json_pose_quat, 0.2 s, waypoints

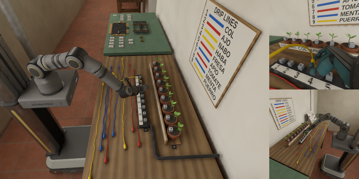R 636 47 880, 5 75 -66, 100 -1 7, 3, tips 16 27 90, 15 48 92, 5 38 52. Base. Camera 540 -722 1613, 4 71 -70, 100 -6 0
{"arm": {"position": [0.636, 0.047, 0.880], "rotation": [0.267, -0.637, -0.651, -0.314], "gripper": 0.003, "thumb": [0.016, 0.027, 0.090], "index": [0.015, 0.048, 0.092], "middle": [0.005, 0.038, 0.052]}, "base": [0.000, 0.000, 0.000]}

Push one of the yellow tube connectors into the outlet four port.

{"arm": {"position": [0.636, 0.047, 0.874], "rotation": [0.264, -0.628, -0.652, -0.333], "gripper": 0.000, "thumb": [0.016, 0.033, 0.088], "index": [0.016, 0.044, 0.090]}}
